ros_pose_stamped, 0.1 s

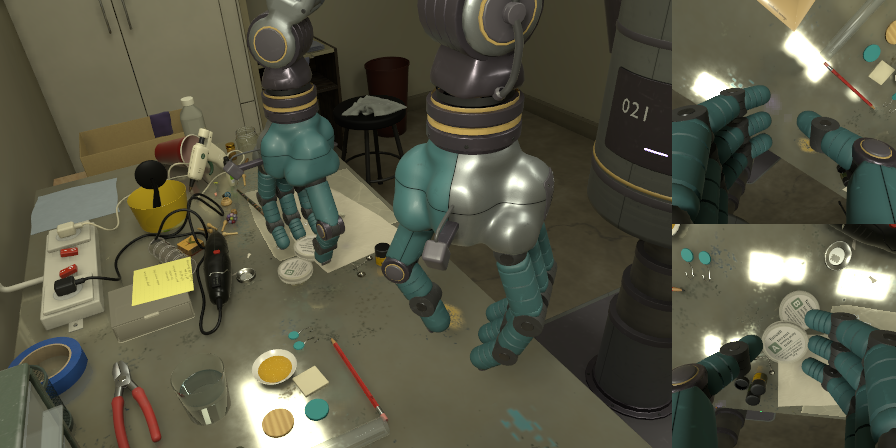R 686 -205 83, 1 1 -100, 14 -99 -1, 60, tips 0 -43 232, 37 38 234, 0 45 235, -37 38 234. L 624 166 168, 0 0 -100, 64 -77 0, 33, tips 0 32 232, 37 -29 235, 0 -29 235, -37 -29 235. Camera 899 535 610, -28 -79 -55, -91 40 -10
right_pose: {position: {x: 0.6864, y: -0.2049, z: 0.0830}, orientation: {x: -0.997, y: -0.072, z: -0.006, w: 0.003}}
right_gripper: {position: 0.0597}
right_thumb: {thumb_x: 0.0000, thumb_y: -0.0433, thumb_z: 0.2319}
right_index: {index_x: 0.0368, index_y: 0.0382, index_z: 0.2338}
right_middle: {middle_x: 0.0000, middle_y: 0.0447, middle_z: 0.2353}
right_ring: {ring_x: -0.0368, ring_y: 0.0383, ring_z: 0.2338}
left_pose: {position: {x: 0.6237, y: 0.1660, z: 0.1680}, orientation: {x: -0.940, y: -0.342, z: 0.000, w: 0.001}}
left_gripper: {position: 0.0333}
left_thumb: {thumb_x: 0.0000, thumb_y: 0.0322, thumb_z: 0.2320}
left_index: {index_x: 0.0368, index_y: -0.0294, index_z: 0.2347}
left_middle: {middle_x: 0.0000, middle_y: -0.0294, middle_z: 0.2347}
left_ring: {ring_x: -0.0368, ring_y: -0.0294, ring_z: 0.2347}

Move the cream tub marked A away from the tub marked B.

right_pose: {position: {x: 0.6739, y: -0.1645, z: 0.0962}, orientation: {x: -0.994, y: -0.111, z: -0.001, w: 0.004}}
right_gripper: {position: 0.0447}
right_thumb: {thumb_x: 0.0000, thumb_y: -0.0348, thumb_z: 0.2299}
right_index: {index_x: 0.0369, index_y: 0.0362, index_z: 0.2333}
right_middle: {middle_x: 0.0000, middle_y: 0.0352, middle_z: 0.2333}
right_ring: {ring_x: -0.0369, ring_y: 0.0363, ring_z: 0.2333}
left_pose: {position: {x: 0.6234, y: 0.1661, z: 0.1682}, orientation: {x: -0.940, y: -0.342, z: -0.001, w: 0.001}}
left_gripper: {position: 0.0330}
left_thumb: {thumb_x: 0.0000, thumb_y: 0.0322, thumb_z: 0.2321}
left_index: {index_x: 0.0369, index_y: -0.0292, index_z: 0.2350}
left_middle: {middle_x: 0.0000, middle_y: -0.0292, middle_z: 0.2350}
left_ring: {ring_x: -0.0369, ring_y: -0.0292, ring_z: 0.2350}
